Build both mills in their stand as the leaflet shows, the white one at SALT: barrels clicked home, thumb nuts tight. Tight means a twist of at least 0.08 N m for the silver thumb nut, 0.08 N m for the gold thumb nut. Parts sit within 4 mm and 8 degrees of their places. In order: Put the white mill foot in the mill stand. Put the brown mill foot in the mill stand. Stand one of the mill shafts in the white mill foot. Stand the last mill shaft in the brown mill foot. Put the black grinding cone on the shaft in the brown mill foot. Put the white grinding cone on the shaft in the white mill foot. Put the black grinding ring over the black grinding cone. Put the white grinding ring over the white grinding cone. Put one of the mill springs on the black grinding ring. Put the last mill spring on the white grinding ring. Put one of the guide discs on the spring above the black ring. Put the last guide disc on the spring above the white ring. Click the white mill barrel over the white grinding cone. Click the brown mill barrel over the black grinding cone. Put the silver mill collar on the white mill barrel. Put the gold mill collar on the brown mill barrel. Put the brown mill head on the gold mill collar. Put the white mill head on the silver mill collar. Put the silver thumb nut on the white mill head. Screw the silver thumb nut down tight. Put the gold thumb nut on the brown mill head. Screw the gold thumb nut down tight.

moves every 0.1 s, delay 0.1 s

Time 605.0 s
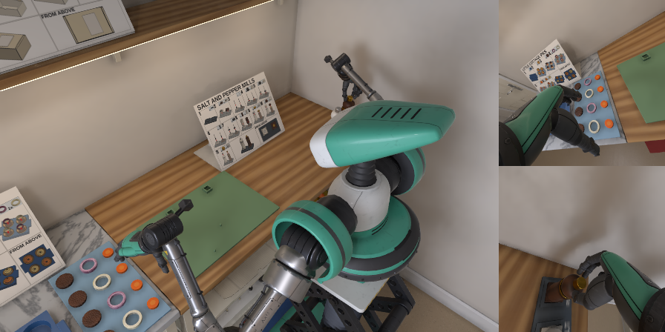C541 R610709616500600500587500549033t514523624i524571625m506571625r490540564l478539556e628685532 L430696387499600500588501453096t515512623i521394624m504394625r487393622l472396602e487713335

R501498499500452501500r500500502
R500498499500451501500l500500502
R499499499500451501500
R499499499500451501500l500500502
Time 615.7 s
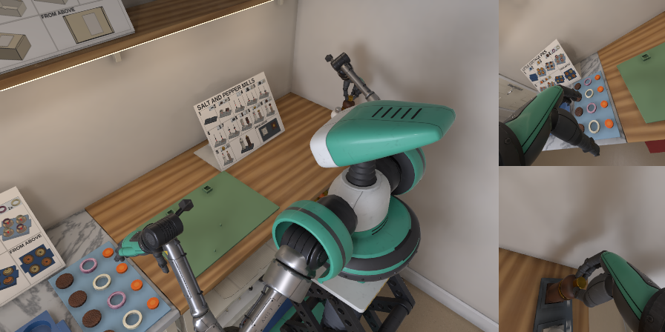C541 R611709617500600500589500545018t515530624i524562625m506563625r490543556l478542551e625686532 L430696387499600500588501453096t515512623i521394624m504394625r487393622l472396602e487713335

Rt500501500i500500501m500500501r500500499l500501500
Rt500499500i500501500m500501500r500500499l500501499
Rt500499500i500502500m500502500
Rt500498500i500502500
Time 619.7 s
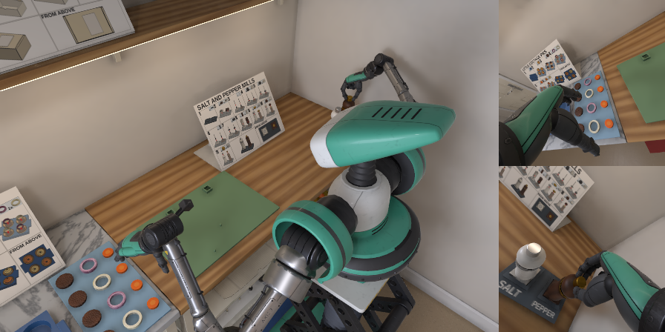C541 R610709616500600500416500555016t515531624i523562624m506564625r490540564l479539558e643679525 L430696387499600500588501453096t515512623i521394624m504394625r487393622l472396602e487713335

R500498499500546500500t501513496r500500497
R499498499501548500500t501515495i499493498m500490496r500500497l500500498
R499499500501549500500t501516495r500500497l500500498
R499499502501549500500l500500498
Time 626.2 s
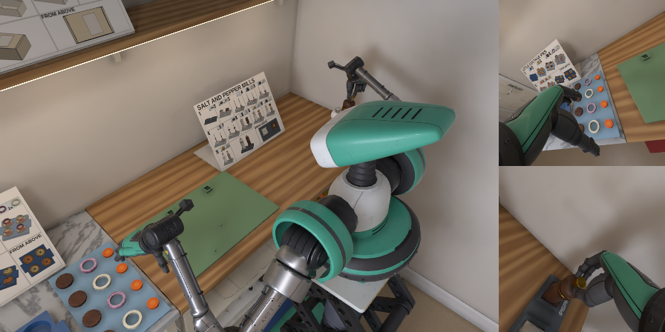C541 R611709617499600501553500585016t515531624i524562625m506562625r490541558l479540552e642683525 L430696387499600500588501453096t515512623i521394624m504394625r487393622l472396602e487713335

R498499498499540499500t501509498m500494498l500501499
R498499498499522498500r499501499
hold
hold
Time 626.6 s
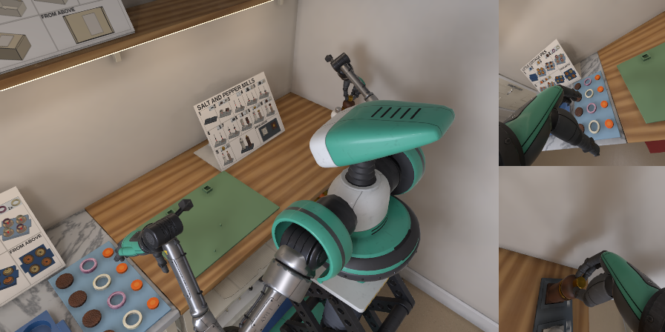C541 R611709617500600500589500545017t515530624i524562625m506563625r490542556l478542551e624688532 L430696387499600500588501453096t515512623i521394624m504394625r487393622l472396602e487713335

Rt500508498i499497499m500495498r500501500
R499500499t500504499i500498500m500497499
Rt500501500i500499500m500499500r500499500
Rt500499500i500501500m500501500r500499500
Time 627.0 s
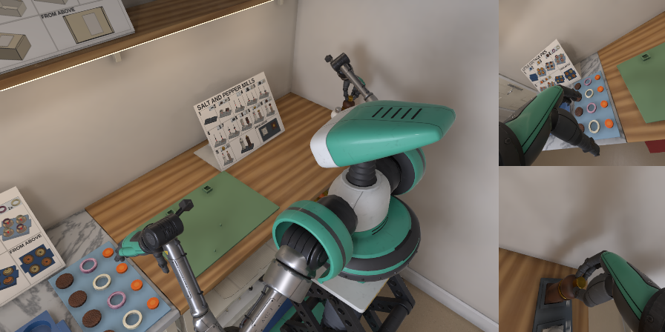C541 R610709616500600500590500544018t515530624i524562625m506563626r490543556l478542551e624688532 L430696387499600500588501453096t515512623i521394624m504394625r487393622l472396602e487713335

Rt500499500i500502500m500502500
Rt500498500i500503500m500502500
Rt500498500i500503500m500503500
Rt500494500i500506500m500507500r500499502l500499501
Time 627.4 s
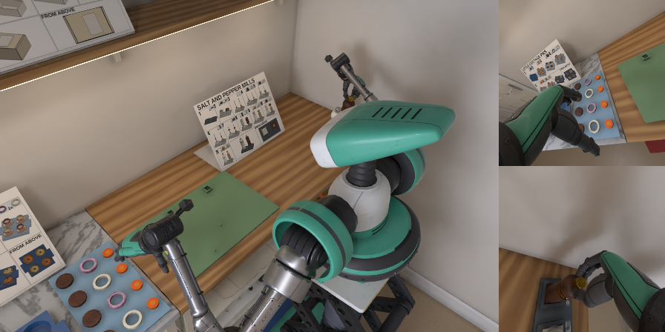C541 R611709616500600500590500544022t515528624i524565625m506565626r490542556l478542551e624688532 L430696387499600500588501453096t515512623i521394624m504394625r487393622l472396602e487713335

Rr500499506l501498505
Ri500504500l500499504
Rt500499500l500499503
R500500500500491501500r500500502l500500502
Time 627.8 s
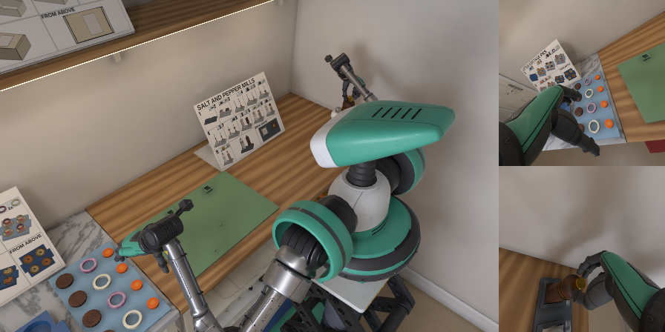C541 R611709616500600500590500544033t515522624i524571625m506572626r490541562l478540555e624688532 L430696387499600500588501453096t515512623i521394624m504394625r487393622l472396602e487713335

R501500501500473501500r500500502
R502500501500458501500r500500502l501500502
R502499500500452500500r500500502e553480478
R500498499500451500500r500500502l500500502
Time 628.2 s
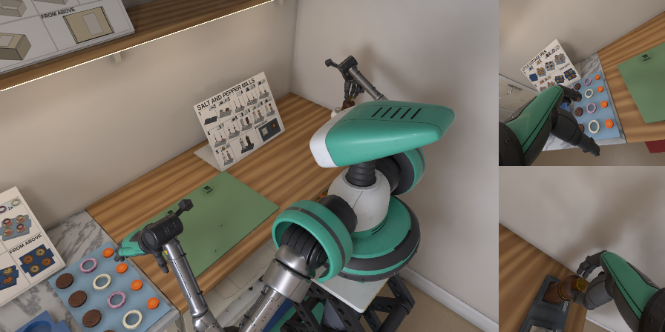C541 R611710617500600500563500578034t515522624i524571625m506572626r490541564l478540557e635688528 L430696387499600500588501453096t515512623i521394624m504394625r487393622l472396602e487713335

R498497499500451501500
R497498499500451502500r500500501l500500501e530452478
R499498499500451502500
R501498500500451502500
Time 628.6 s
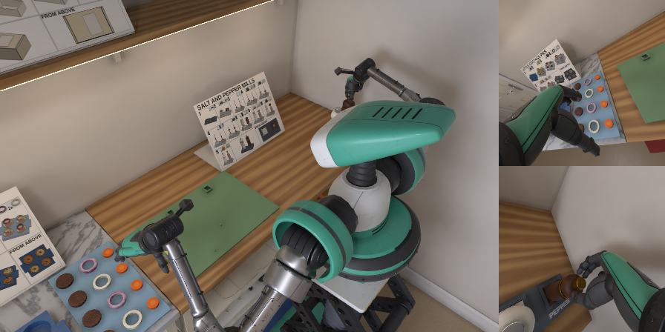C541 R610710616501600499497501600034t515522624i524571625m506572626r490541566l478540559e652671519 L430696387499600500588501453096t515512623i521394624m504394625r487393622l472396602e487713335

R501498501500451501500l501499501
R501499501500452501500
R501500501500452501500
R500501499500460501500
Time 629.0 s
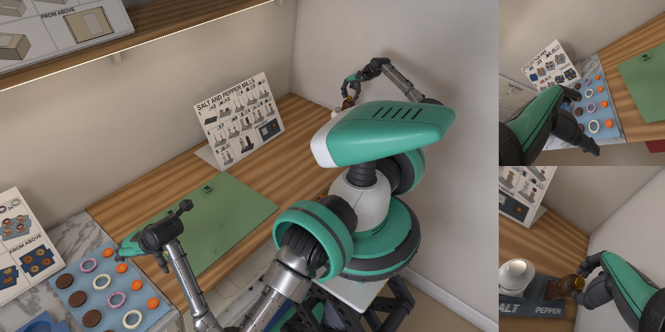C541 R610709616501600500434501575034t515522624i524571625m506572626r490541566l479539560e651672519 L430696387499600500588501453096t515512623i521394624m504394625r487393622l472396602e487713335

R498502498499478501500
R499500499499493500500
hold
hold
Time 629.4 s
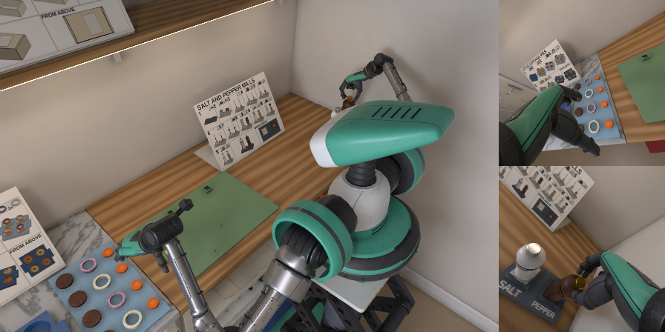C541 R610709616500600500415500553034t515522624i524571625m506572626r490541566l479539560e642681526 L430696387499600500588501453096t515512623i521394624m504394625r487393622l472396602e487713335

hold
hold
R500500500
Rt500503500i500498500m500497499
Rt500505500i500495500m500494499
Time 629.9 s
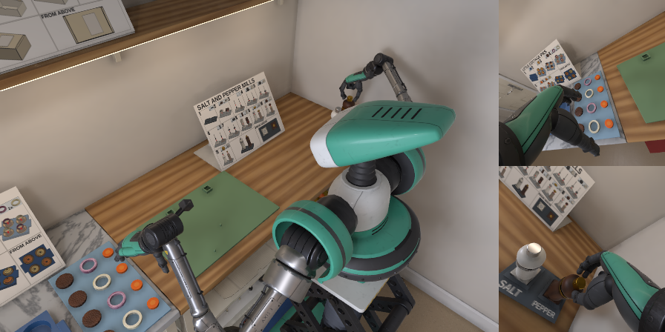C541 R610709616500600500415500553034t515522624i524571625m506572626r490541566l479539560e641681526 L430696387499600500588501453096t515512623i521394624m504394625r487393622l472396602e487713335

Rt500505500
Rt500505500i500495500m500495500
Rt500504500i500495500m500496500
Rt501507498i499497499m500497499l500500499
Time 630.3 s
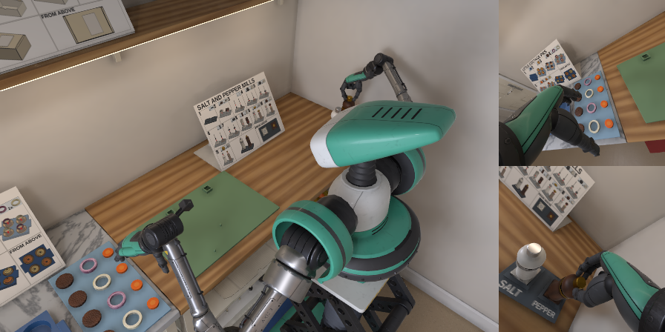C541 R610709616500600500415500553022t515528624i524565625m506565625r490541566l479539560e642681526 L430696387499600500588501453096t515512623i521394624m504394625r487393622l472396602e487713335

Rt501516495i499493498m500493497r500500497l500500498
Rt502520493i498492497m500492496l501500497
R500499500501502500500m500491497r500500497
R501498501501518500500i499491497m500490496r500500497l501501497
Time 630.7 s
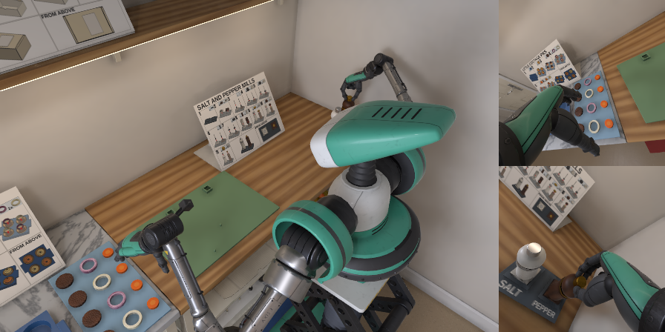C541 R610710616500600500416500554016t515532623i523563625m506564624r490540563l479539557e642681526 L430696387499600500588501453096t515512623i521394624m504394625r487393622l472396602e487713335

R501498501500536500500t501512497i499494499m500493498
R500498500500546500500r500500497l500500498e530461477
R499499499501548500500t501514496i499494498m500492497r500500497l500500498
R500499500501549500500l500500498
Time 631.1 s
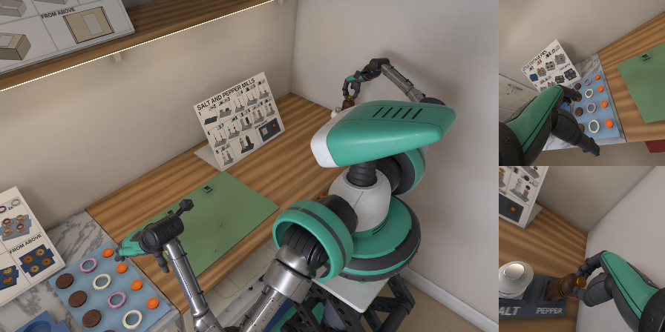C541 R610709616500600499453501588017t515531624i523562625m506564625r490540560l479539555e652671519 L430696387499600500588501453096t515512623i521394624m504394625r487393622l472396602e487713335

R499500501500549500500t501513496m499493497r500501497l500501498
R500499502501549500500t501511497i499496499l500501498
R501499501501549500500
R502500500500549499500m500494498r500501499l500501499
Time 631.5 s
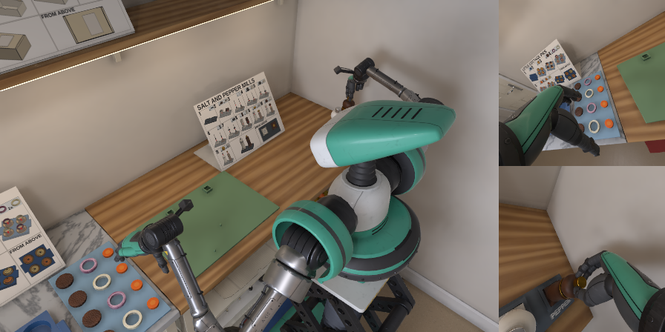C541 R610709616500600500520500598016t515531624i524562625m506564625r490541557l479540552e651672519 L430696387499600500588501453096t515512623i521394624m504394625r487393622l472396602e487713335

R501500500499550499500t501510497
R499500499499549499500r499501499l500501499
R498500498500547499500r499501499
R498499498500531498500t501509497i500496499
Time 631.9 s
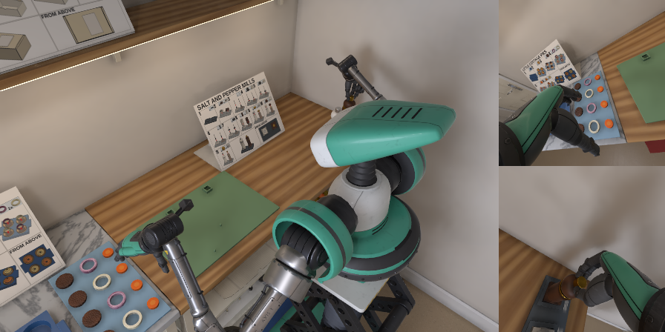C541 R611709617499600500579501561017t515531624i523562625m506564625r490542556l478542551e633688529 L430696387499600500588501453096t515512623i521394624m504394625r487393622l472396602e487713335

R498499498499513499500
hold
Rt502511497r500501500
Rt501509498i499497499m500495498
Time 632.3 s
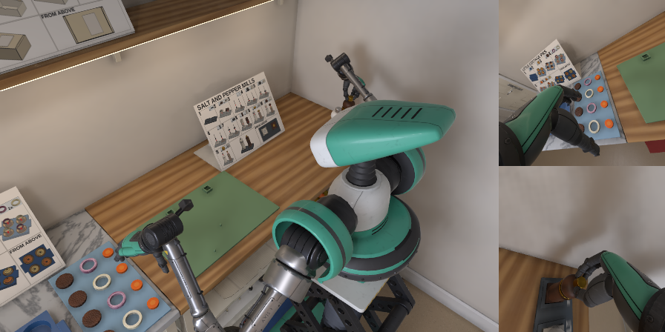C541 R611709616500600500590500544017t515531624i524562625m506564625r490543556l478542551e623689532 L430696387499600500588501453096t515512623i521394624m504394625r487393622l472396602e487713335

Rt500503499i500499499m500498499r500501500
Rt500499500i500501500m500501500r500499500
Rt500499500i500501500r500499500
Rt500498500i500502500m500502500
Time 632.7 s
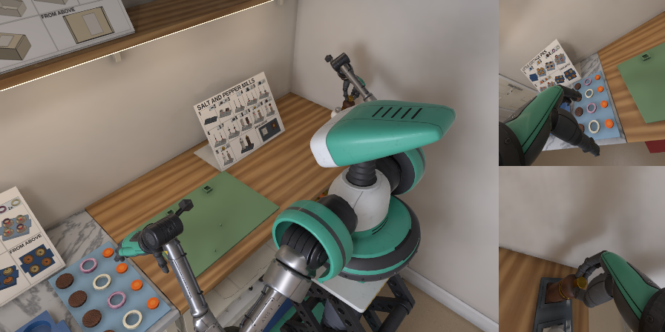C541 R610709616500600500590500544019t515529624i524563625m506565625r490543556l478542550e623689532 L430696387499600500588501453096t515512623i521394624m504394625r487393622l472396602e487713335

Rt500498500i500503500m500503500
Rt500495500i500506500m500505500r500500501l500500501
Rt500495500i500506501m500505500r500499504l501497503
Rl500499504
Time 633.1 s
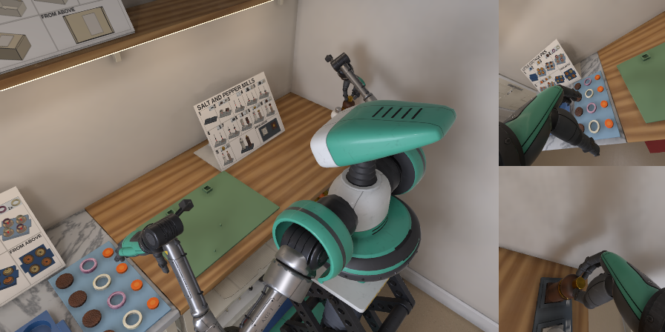C541 R611709616500600500590500544028t515525624i524568625m506569625r490542556l478542551e623689532 L430696387499600500588501453096t515512623i521394624m504394625r487393622l472396602e487713335

Rr500499506l501498504
R500500500500498500500i500501500l501499505
R501500501500482500500r500499505
R501500501500464500500l500501503e544496485
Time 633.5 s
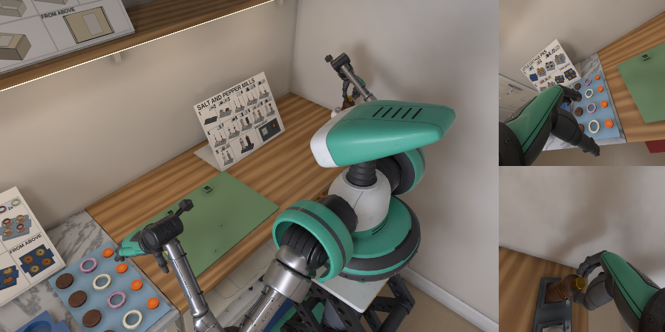C541 R610709616500600500588500548033t514523624i524571625m506571625r490541563l479539557e624689532 L430696387499600500588501453096t515512623i521394624m504394625r487393622l472396602e487713335

R502500500500454501500r500500502l500500501
R501499499500451501500r500500501l500500501
R499498499500451501500
R497498499500451501500e537446476
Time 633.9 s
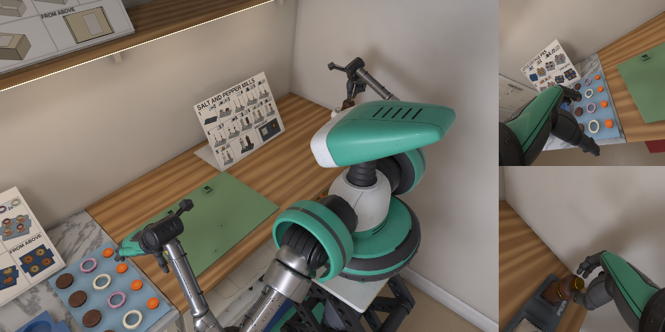C541 R611710616501600500541500591033t514523624i524571625m506571625r490540566l479539559e643684525 L430696387499600500588501453096t515512623i521394624m504394625r487393622l472396602e487713335

R497497499500451502500
R499497500500451502500
R500499500500451502500
R501500501500451502500
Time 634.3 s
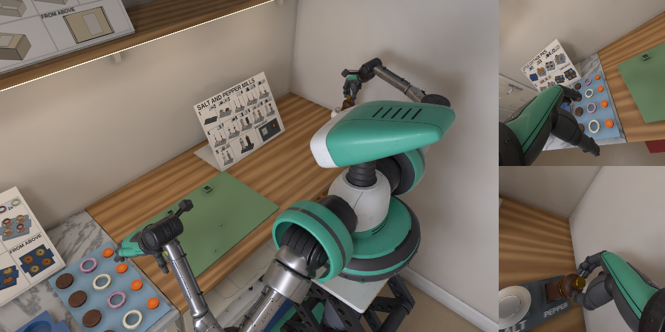C541 R610709616501600499471501596033t514523624i524571625m506571625r490540566l479539559e653667517 L430696387499600500588501453096t515512623i521394624m504394625r487393622l472396602e487713335

R501500501500452501500
R500500501500454501500
R499501499500468501500
R497502498
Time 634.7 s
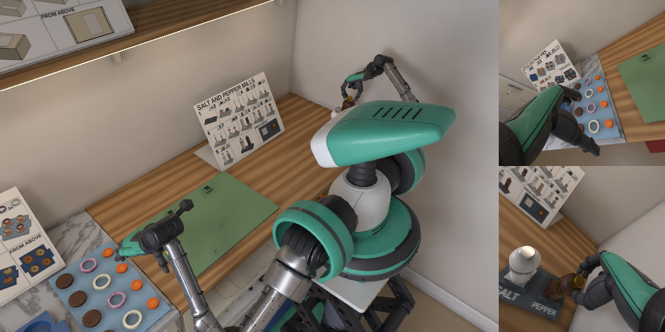C541 R611709616500600500419500558033t514523624i524571625m506571625r490540566l479539559e646679523 L430696387499600500588501453096t515512623i521394624m504394625r487393622l472396602e487713335

hold
hold
R500499499500500500500i500498500m500498500
Rt501504500i500495500m500495500
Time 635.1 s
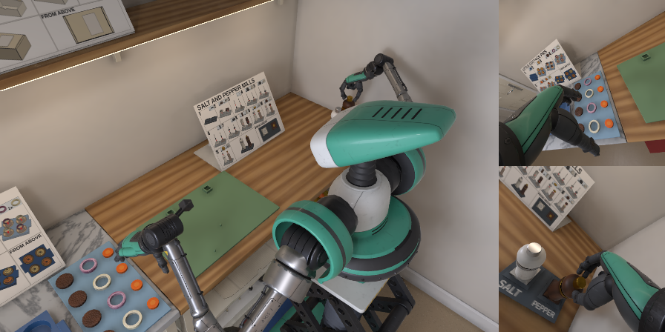C541 R610709616500600500416500554033t514523624i524571625m506571625r490540566l479539559e642681525 L430696387499600500588501453096t515512623i521394624m504394625r487393622l472396602e487713335

hold
Ri499495500m500495500
Rt500503500i499496500m500495500
Ri500497500
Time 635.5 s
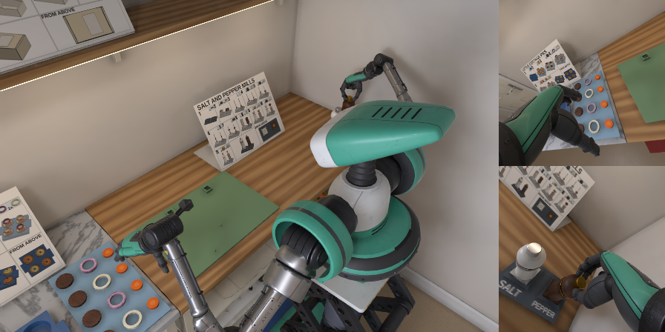C541 R610709616500600500415500553023t515527624i524565625m506565625r490540566l479539559e642681525 L430696387499600500588501453096t515512623i521394624m504394625r487393622l472396602e487713335

Rt500503500
Ri500498499m500498499
Rt501510497i499495498m500494497r500500498l500501498
Rr500500497l501500497
R500500500500501500500r500500497l501501497
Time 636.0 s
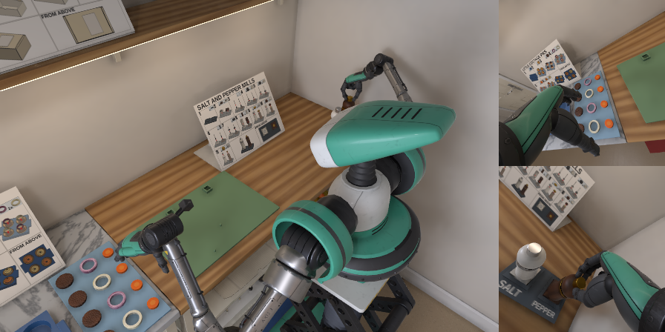C541 R610709616500600500415500553018t515529624i524561625m506563625r490540565l478539559e642681525 L430696387499600500588501453096t515512623i521394624m504394625r487393622l472396602e487713335

R502498501500515500500t500511497i499495499m500494498r500500497l501501498
R502498502500533499500t501513497i499494499m500493498r500500497l501501498
R500498500500544500500t501515496i499493498m500492497r500500497l500500498e532456476
R499499499501548500500t501516495m499491496r500500497l500500498
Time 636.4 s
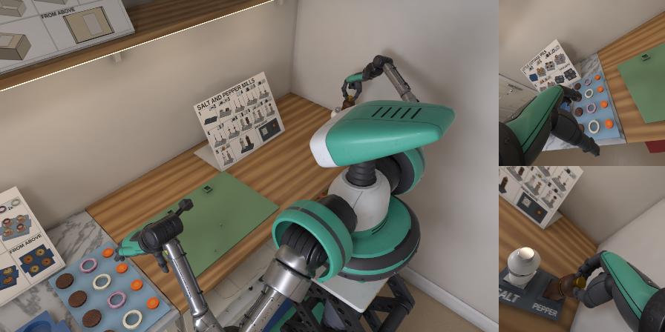C541 R611710616501600500430501571017t515530624i523561625m506563625r490540561l479540555e649677521 L430696387499600500588501453096t515512623i521394624m504394625r487393622l472396602e487713335

R500499500501549500500l500500498
R499499501501548500500t501513496i499495498m500492497r500501497l500501498
R499499501501548500500m500493498l500501498
R501500501501549500500t501511497
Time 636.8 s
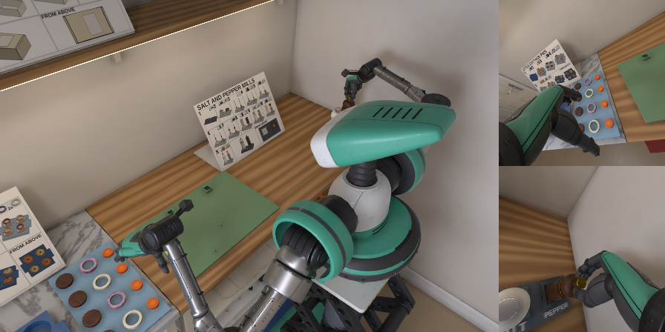C541 R610710616500600499491501600016t515530624i523560625m506562625r490540558l479540553e653667517 L430696387499600500588501453096t515512623i521394624m504394625r487393622l472396602e487713335

R503500501500550500500i499496499r500501499l500501499
R501500500499550500500m500494497e451545525
R498500499499549499500t500510497r499501499
R498499498499548498500r499501499
